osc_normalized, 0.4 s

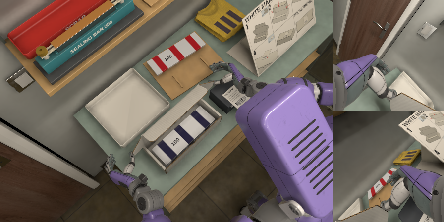R 559 -237 139, 72 57 -40, 59 -80 -9, 58, tips 14 12 125, 21 85 125, 4 85 125, -12 85 122. L 560 248 140, 72 -57 -40, -59 -80 9, 57, tips 15 -13 124, 21 -85 125, 4 -85 125, -12 -85 122. Base. Camera 184 260 1199, 34 -22 -92, -69 -72 -8

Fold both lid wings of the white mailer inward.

[-0.128, 0.138, -0.002, 0.000, 0.000, 0.000, -0.36, 0.005, -0.016, -0.003, 0.000, 0.000, 0.000, 0.000, 0.000, 0.000, 0.000, 0.000, 0.000, -0.129, -0.137, -0.003, 0.000, 0.000, 0.000, -0.35, 0.000, 0.020, 0.000, 0.000, 0.000, 0.000, 0.000, 0.000, 0.000, 0.000, 0.000, 0.000, -0.001, 0.002, 0.000]
